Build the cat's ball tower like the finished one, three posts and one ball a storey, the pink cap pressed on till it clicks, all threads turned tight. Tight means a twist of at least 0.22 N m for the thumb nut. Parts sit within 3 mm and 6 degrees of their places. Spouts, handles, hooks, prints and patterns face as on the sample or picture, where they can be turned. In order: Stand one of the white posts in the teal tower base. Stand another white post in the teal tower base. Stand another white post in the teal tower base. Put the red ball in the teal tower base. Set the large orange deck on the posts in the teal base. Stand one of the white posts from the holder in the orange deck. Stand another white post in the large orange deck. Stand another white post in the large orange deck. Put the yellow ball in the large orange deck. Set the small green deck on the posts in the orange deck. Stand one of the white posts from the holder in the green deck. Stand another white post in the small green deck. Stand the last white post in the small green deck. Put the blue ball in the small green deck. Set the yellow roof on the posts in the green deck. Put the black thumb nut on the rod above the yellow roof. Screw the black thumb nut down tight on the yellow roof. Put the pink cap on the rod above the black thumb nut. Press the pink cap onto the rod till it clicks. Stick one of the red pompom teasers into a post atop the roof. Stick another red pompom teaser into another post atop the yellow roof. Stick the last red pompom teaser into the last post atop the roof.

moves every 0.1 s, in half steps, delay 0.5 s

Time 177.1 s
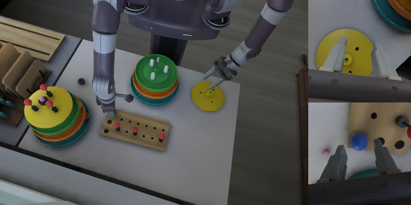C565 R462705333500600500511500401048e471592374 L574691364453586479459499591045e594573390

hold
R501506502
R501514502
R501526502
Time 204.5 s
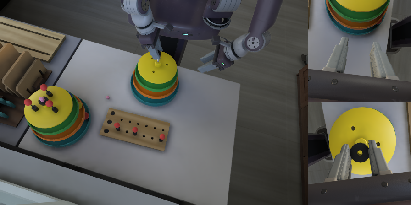C565 R511658376538592491476500403033e486553427 L556661368449585515528500596040e582556399

R498506501e502500492
R499506503e503500493
R499508503e503502493
R499508503e503504493
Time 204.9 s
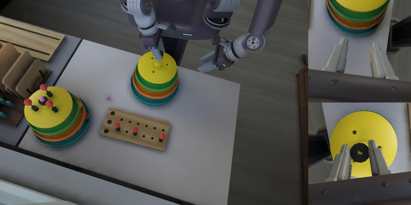C565 R514658376538592491476500403033e487553427 L556661368449585515528500596040e582556399

R498510501e502506492
R499516503e502508489
R500516500e504506488
R500510500e503504491
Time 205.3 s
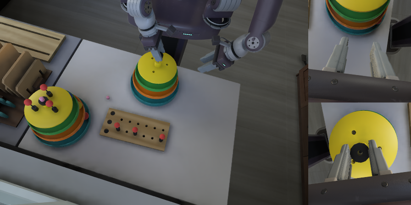C565 R514660376538592491476500403033e487553425 L556661368449585515528500596040e582555399

R501508502e502502492
R501510502
R501510502
hold
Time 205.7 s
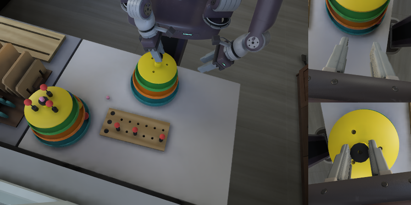C565 R514662376538592491476500403033e487554423 L556661368449585515528500596040e582556399

R501502502
hold
hold
R501498502500500500511
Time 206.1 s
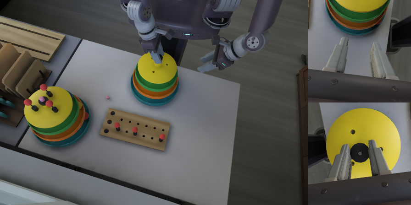C565 R514664376538592491476500403033e487555421 L556661368449585515528500596040e582556399

hold
hold
hold
hold
